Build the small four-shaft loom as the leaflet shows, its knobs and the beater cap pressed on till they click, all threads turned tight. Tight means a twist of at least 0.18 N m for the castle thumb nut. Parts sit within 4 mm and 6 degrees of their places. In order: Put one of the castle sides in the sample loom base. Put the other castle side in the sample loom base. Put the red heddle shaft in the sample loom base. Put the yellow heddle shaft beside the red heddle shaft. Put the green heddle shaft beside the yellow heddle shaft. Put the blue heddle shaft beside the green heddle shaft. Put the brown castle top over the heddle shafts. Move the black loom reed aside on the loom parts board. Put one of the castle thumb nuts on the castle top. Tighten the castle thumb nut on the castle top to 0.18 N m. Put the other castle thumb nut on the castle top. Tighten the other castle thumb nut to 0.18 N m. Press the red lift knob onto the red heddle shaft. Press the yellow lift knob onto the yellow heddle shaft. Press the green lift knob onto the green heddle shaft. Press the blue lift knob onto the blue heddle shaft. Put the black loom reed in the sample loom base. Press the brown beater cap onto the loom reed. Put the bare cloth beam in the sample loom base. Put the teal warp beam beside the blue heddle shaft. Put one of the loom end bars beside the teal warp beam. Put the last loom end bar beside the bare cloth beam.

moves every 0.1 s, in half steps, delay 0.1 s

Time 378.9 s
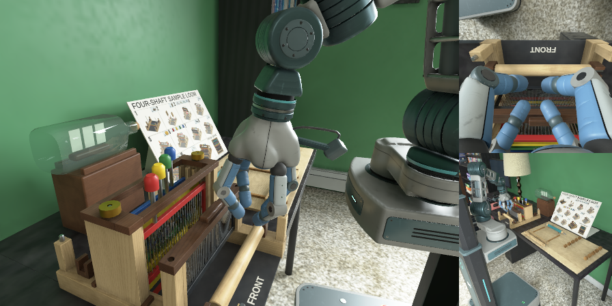C520 R511552344491599504408493462038t500470656i528500655m500527655r472500655e580454353

R493462561500478498500
R489492582500468498500
R487510596500464498500
R489516598500464498500
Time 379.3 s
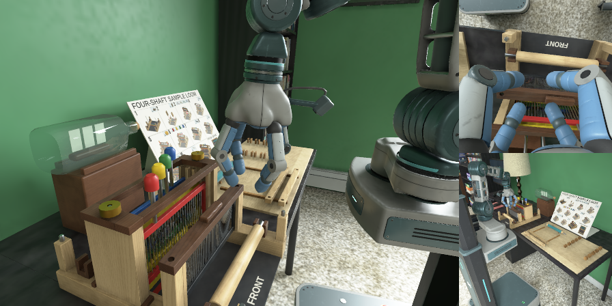C520 R510543356494600501414495449049t500466657i534500657m500534657r466500657e581453358

R491514598500464498500
R489514598502462498500
R489514598502462498500
R489514596502464498500
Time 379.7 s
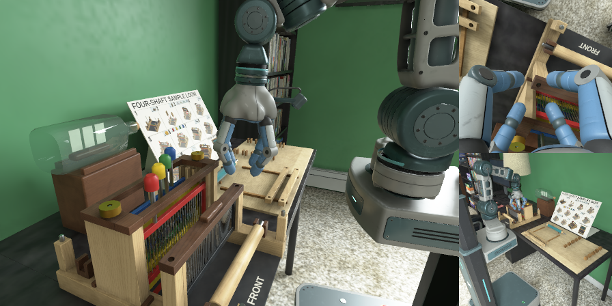C520 R508546377495600499431496428049t500466658i534500657m500534657r466500657e576453364

R489514596502464500500
R487514596502462500500
R489514596502462498500
R489514598502464498500
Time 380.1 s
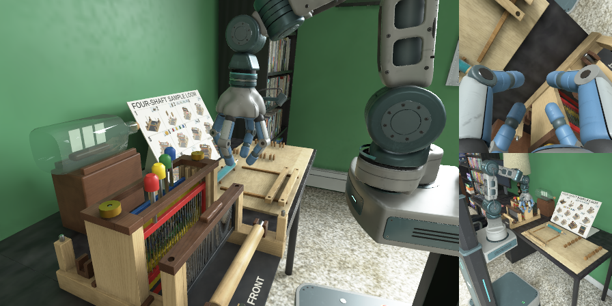C520 R505550398496600499453497412049t500466658i534500657m500534657r466500657e567453372

R489514598502464498500
R489514596502462500500e457514549
R489514596502462500500
R491514594502464500500
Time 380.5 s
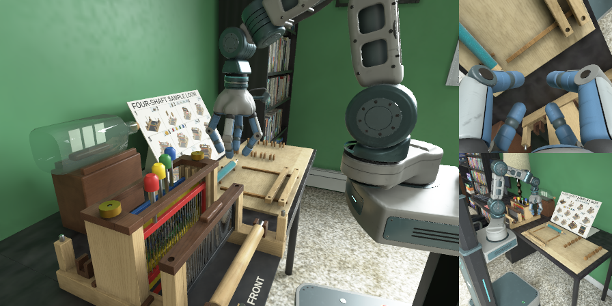C520 R503553419498600498479498402049t500466658i534500657m500534657r466500657e558455383

R489514598502464500500
R489514598502464500500
R489516594502462500500
R490518590502462500500
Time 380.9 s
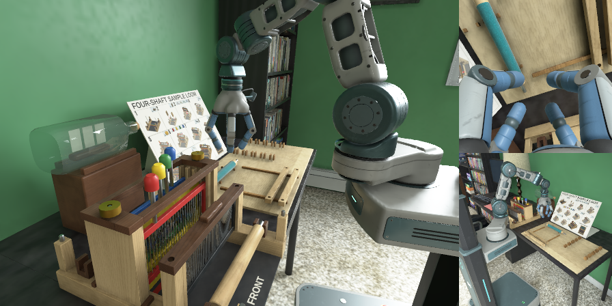C520 R501556439499600498506498400049t500466658i534500657m500534657r466500657e549458397

R491526582504464500500
R492536569504466500500
R494544551502476500500
R496546537500488502500
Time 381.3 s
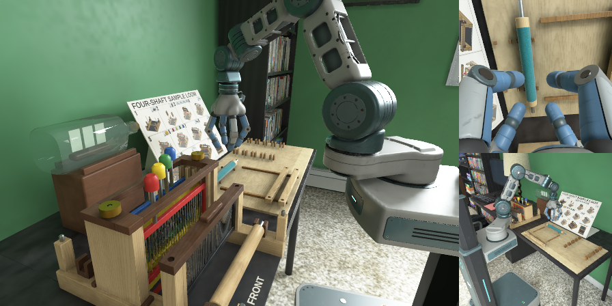C520 R499561457500600500532499405049t500466658i534500657m500534657r466500657e543463410

R497552525
R498556516e484528520
R499552508502500500500e484526514
R500540502
